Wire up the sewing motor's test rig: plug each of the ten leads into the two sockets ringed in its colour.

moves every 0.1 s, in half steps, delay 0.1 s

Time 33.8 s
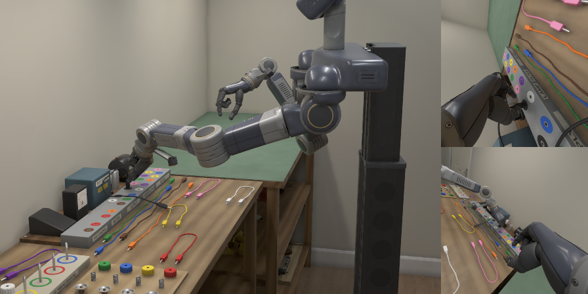C514 R503611822475591466410466474015t515526625i515567625m506544574r490540566l479539560e580636831 L426653772443581511475495403011t513469623i515430626m506455566r490457559l478459554e491604679

L548428486m500501505r500500502
L552432486i500501500r500500502
L548442486m500500502r500500502l500500502e496468468
L530464490m500500502e498476480
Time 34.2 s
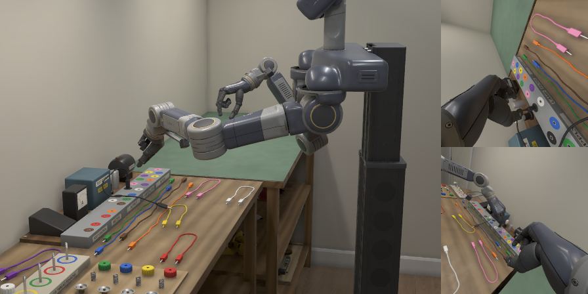C514 R503611822475591466410466474015t515526625i515567625m506544574r490540566l479539560e580636831 L436639770442581511475495403014t515474624i515432625m506457573r490459564l479461558e489597669

L512484496i500501500
L504496498
hold
Lr500501501
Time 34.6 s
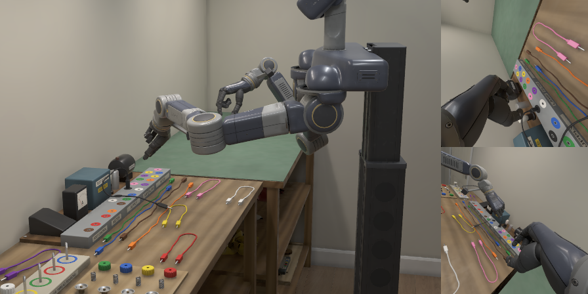C514 R503611822475591466410466474015t515526625i515567625m506544574r490540566l479539560e580636831 L440634769442581511475495403014t515474624i515432626m507457574r490459565l478461560e489594667

hold
hold
B500500497
B500500487
B500500472
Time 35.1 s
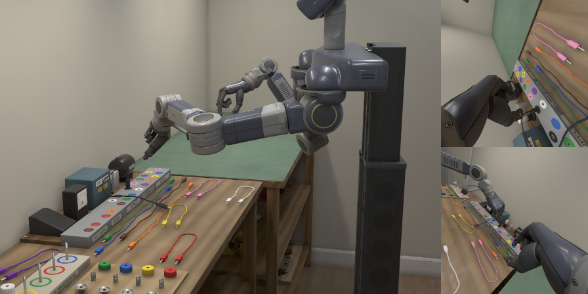C514 R503611823475591466410466475015t515526625i515567625m506544574r490540566l479539560e580636831 L440634769443581511474495403014t515474624i515433626m507457574r490460566l478461560e489594667

L504498500 B500500458
B499500447
B499500439
B499501432
